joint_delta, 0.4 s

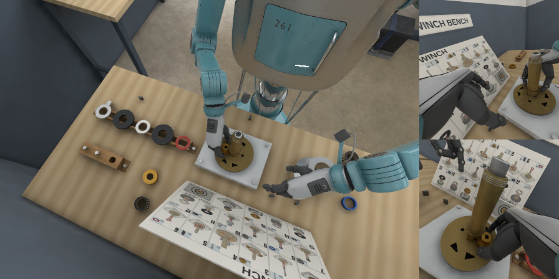R joints 9 13 -26 120 10 -77 39, 424 -84 58, -1 33 -94, 100 0 -1, 24, tips 15 20 125, 16 73 125, 6 45 63. L joints 49 43 -53 104 74 -50 19, 479 90 147, -18 -45 -88, -84 53 -10, 49, tips 15 -3 124, 15 -89 125, 6 -44 75. Torso joints 368. Base. Camera 643 -20 725, -32 -17 -93, -39 92 -4

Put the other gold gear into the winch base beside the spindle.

R520530544545565459483507t500495500i500505500m500500506 L459491448675388450588488t500492500i500508500m500500499 B500500500
